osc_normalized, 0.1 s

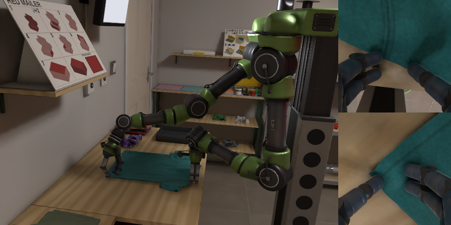R 707 37 18, 0 0 -100, -53 -85 0, 24, tips 0 -21 145, 12 20 147, -12 20 147. L 329 -3 18, 0 0 -100, 5 -100 0, 30, tips 0 24 145, 12 -23 146, -12 -23 147. Base. Camera 261 1293 678, 14 -95 -27, -99 -16 4

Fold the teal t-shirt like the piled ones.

[0.000, 0.000, 0.000, 0.000, 0.000, 0.000, 0.61, 0.000, 0.000, 0.000, 0.000, 0.000, 0.000, 0.000, 0.000, 0.000, 0.014, 0.017, 0.046, 0.000, 0.000, 0.000, 0.51, 0.000, 0.000, 0.000, 0.000, 0.000, 0.000, 0.000, 0.000, 0.000, 0.000, 0.000, 0.000]
